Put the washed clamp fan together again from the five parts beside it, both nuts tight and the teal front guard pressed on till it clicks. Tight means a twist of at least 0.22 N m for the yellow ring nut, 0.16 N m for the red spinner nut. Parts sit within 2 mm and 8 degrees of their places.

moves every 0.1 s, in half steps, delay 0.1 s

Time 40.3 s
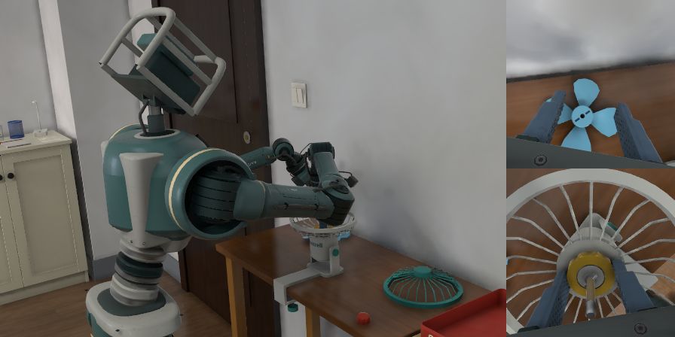C514 R539650644502600501481501402049e535606570 L548646704560579510517500401056e442620690

R499502501499504501500
hold
hold
R499502501500528500490
R497502500500554500500
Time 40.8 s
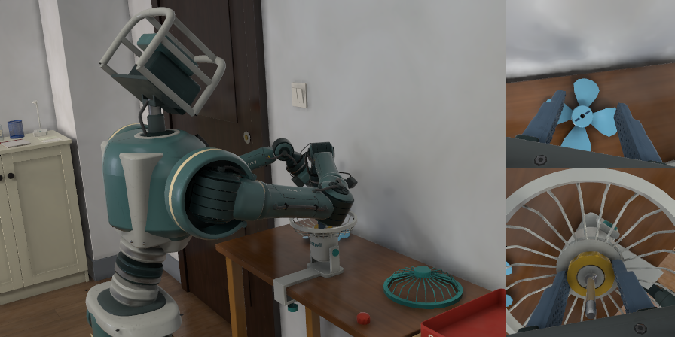C514 R539650644502600500474501403049e535606570 L548646704560579510517500401056e442620690

R499502501500552500500
R499502501500534500500
R500502500500518500500
hold
hold
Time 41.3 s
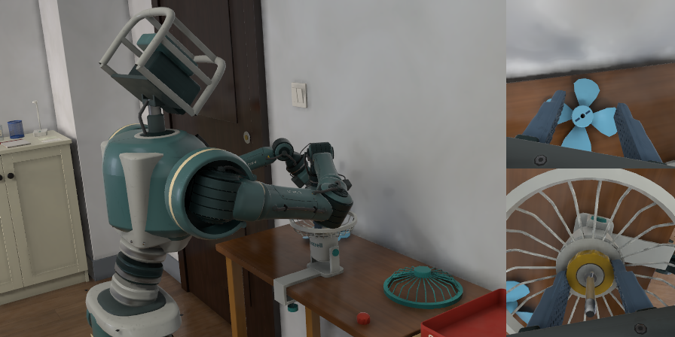C514 R538650644502600501446502416048e534608570 L548646704560579510517500401056e442620690

R500502500499504501510
R500500500499504501509
R500500500
hold
R500496500
R500474500
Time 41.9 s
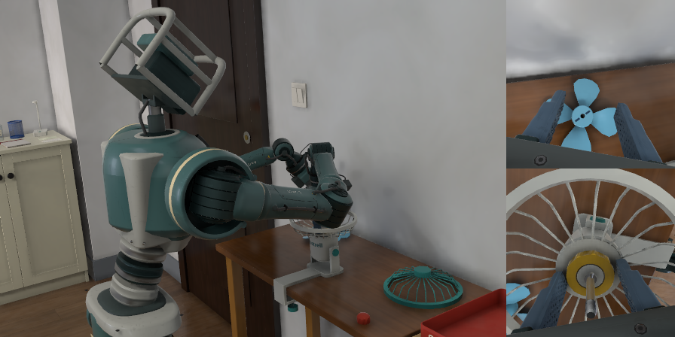C514 R539651644501600500444501417057e534608571 L548646704560579510517500401056e442620690

R499446501e510462504
R499422501501498499500e518434501
R501412499500496497489e520416500
R504424487497488497500e520416489
R508442472496478493500e523424475
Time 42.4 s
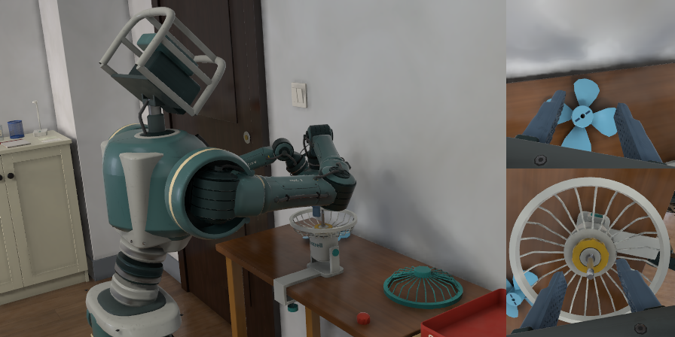C514 R539634644503600500446502416049e538591570 L548646704560579510517500401056e442620690

R517460443494462489500e533444451
R521476419493450484500e538452422
R526492407493440482500e540466407
R530504405494432480500e535486400 L500502500
R528514410497428477500e530500394 L500510500
